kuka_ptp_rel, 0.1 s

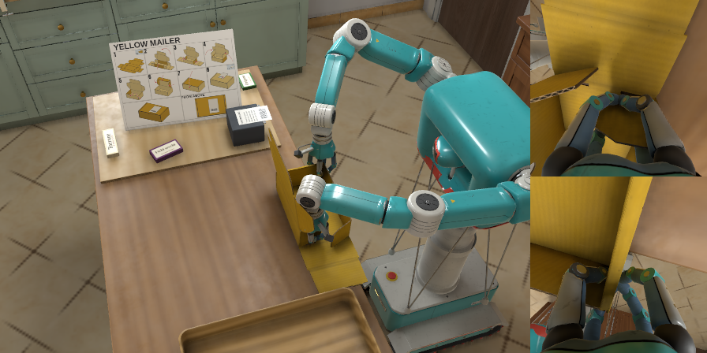R joints 119 47 -111 93 -54 60 -4, 491 -122 34, 0 15 -99, -53 -84 -13, 7, tips 0 -17 118, 8 0 117, 0 3 116, -6 0 117. L joints 98 21 -74 37 -81 97 91, 597 107 23, -11 -3 -99, 57 82 -9, 0, tips 0 6 122, 7 0 123, 0 -8 122, -8 0 122. Torso joints 323. Base. Camera 986 1001 1329, -18 -66 -73, -96 28 -2

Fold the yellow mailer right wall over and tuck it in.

R: PTP_REL {A1 -0.02, A2 0.72, A3 0.15, A4 0.74, A5 0.04, A6 -0.74, A7 0.36}
R: GRIP(0.0)
R: SET_ring({ring_x -0.3, ring_y 0.0, ring_z 1.2})
L: PTP_REL {A1 -0.01, A2 0.06, A3 0.01, A4 0.13, A5 0.00, A6 -0.01, A7 0.07}
L: GRIP(0.0)
